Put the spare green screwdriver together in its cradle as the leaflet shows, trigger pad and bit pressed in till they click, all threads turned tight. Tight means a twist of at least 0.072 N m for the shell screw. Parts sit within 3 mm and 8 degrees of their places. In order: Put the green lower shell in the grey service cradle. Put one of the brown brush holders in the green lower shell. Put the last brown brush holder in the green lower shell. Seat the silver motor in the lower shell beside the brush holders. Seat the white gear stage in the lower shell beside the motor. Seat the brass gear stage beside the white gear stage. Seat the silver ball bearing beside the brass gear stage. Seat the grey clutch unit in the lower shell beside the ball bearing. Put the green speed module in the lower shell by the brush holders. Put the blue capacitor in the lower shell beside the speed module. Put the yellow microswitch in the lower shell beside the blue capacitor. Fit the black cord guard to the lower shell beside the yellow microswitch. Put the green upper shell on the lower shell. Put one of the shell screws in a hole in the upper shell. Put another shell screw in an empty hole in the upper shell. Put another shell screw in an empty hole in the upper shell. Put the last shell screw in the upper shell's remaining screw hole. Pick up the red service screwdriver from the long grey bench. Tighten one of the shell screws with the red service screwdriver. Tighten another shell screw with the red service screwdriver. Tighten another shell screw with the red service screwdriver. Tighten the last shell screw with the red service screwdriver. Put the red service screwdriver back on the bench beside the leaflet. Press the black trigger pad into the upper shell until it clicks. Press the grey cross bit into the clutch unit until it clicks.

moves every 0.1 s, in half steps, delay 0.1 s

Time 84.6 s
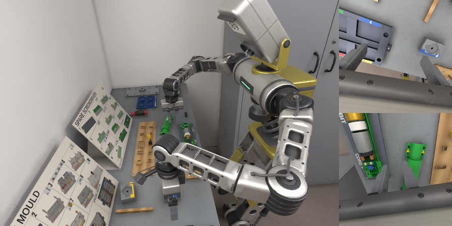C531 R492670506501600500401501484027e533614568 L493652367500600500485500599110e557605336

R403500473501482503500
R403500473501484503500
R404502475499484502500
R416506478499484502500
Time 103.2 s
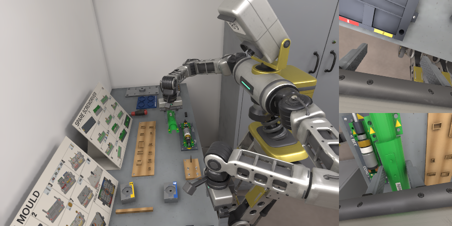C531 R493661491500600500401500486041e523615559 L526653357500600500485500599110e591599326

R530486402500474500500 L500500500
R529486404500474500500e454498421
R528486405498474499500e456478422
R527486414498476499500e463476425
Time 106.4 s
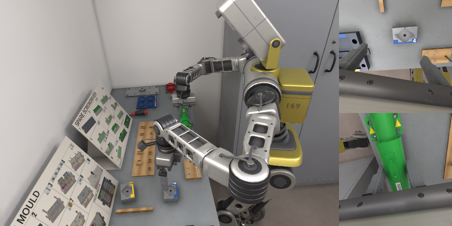C531 R509661500500600500400500496041e544615561 L491653394500600500526500597110e539599340

R480540541
R488538523
R496532509
R500520500
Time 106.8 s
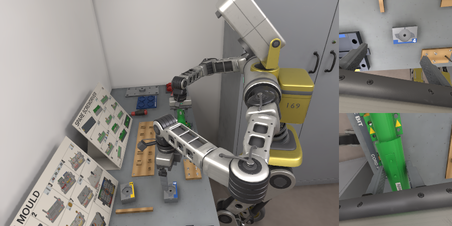C531 R505669507500600500400500496041e548618565 L491653394500600500526500597110e539599340

R500506500
hold
hold
R508500486
R517502470
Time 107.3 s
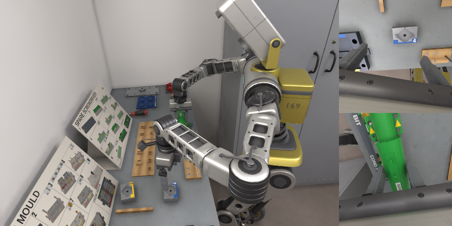C531 R505671507500600500400500496041e549619565 L491653394500600500526500597110e539599340

R522506459
R524506456501500498500
R522504459
R520506465
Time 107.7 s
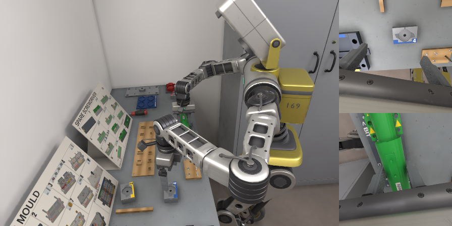C531 R509672499500600500400500496041e546621561 L491653394500600500526500597110e539599340

R512518481
R505530493
R500534500
R500532500
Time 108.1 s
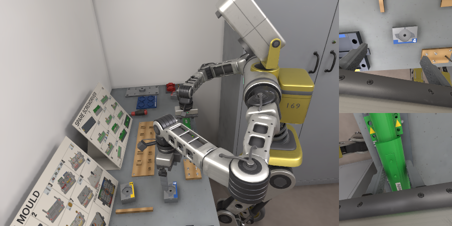C531 R512675495501600500400501496041e545623558 L491653394500600500526500597110e539599340

R500528500
R500522500
R500514500
hold
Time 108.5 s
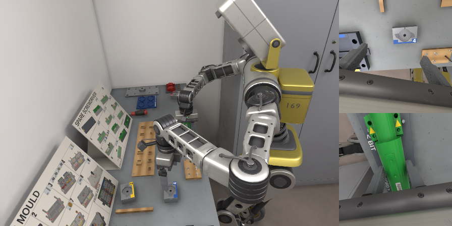C531 R512682495501600500400501496041e546626558 L491653394500600500526500597110e539599340

hold
R500502500500500500513
hold
hold
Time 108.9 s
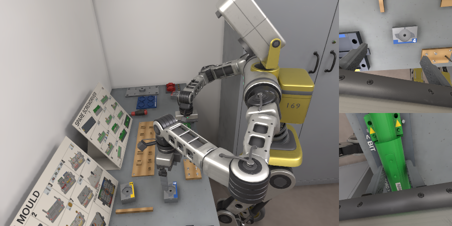C531 R512682495500600500400500496054e546626558 L492653394500600500526500597110e539599340

hold
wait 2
R500482500 L508508517500496500500
R499462502 L516518538500492500460
R497446507 L525528561500486500460
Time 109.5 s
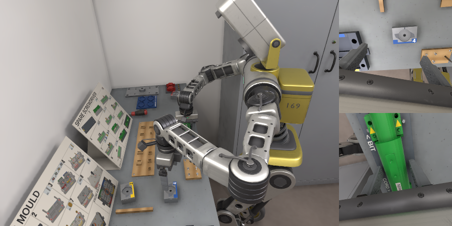C531 R512681495501600500400501496054e546626558 L492653396500600500525500597110e538599340

R490442518 L532536577500482500460
R478448541 L537540586500480500460
R465458565 L539542589500480500468
R457466579 L540542592500480500500
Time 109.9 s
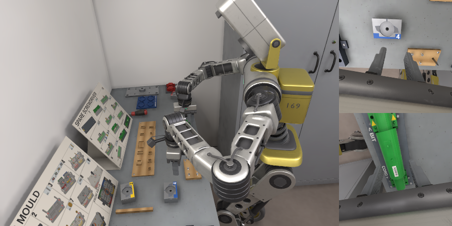C531 R511670497500600500400500496054e546620561 L498659408500600500515500599038e529604346

R454470585 L538542589500480500500
R453472587 L530544570500482500500
R453470587e516470524 L521546551502486501500
R453470587e513468521 L512548527
